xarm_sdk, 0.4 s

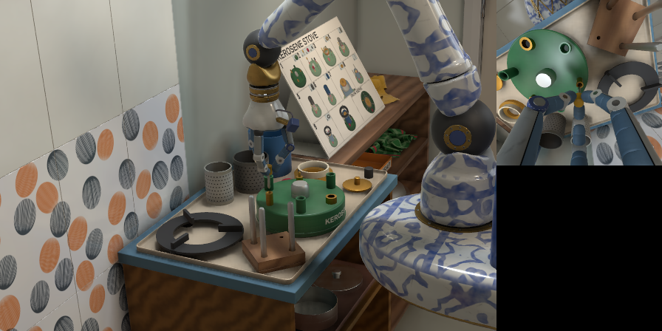R 459 -4 944, 0 -1 -100, 82 57 0, 10, tips 0 -13 146, 11 6 146, -11 6 146. Base. Camera -292 1380 1610, 46 -80 -39, -88 -48 -6
arm.set_servo_cartesian([458.8, -4.3, 943.8, -179.9, 0.4, 124.5])
arm.set_gripper_position(58)
arm.move_thumb(0.0, -13.3, 146.1)
arm.move_index(10.8, 5.7, 146.3)
arm.move_middle(-11.3, 6.5, 146.1)
base.move(0.0, 0.0, 0.0)

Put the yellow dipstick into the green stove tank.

arm.set_servo_cartesian([458.9, -1.5, 934.3, -180.1, -1.2, 124.5])
arm.set_gripper_position(0)
arm.move_thumb(0.0, -1.3, 140.2)
arm.move_index(-5.1, -3.0, 136.7)
arm.move_middle(4.6, -2.4, 136.6)
base.move(-0.1, 0.0, 0.0)
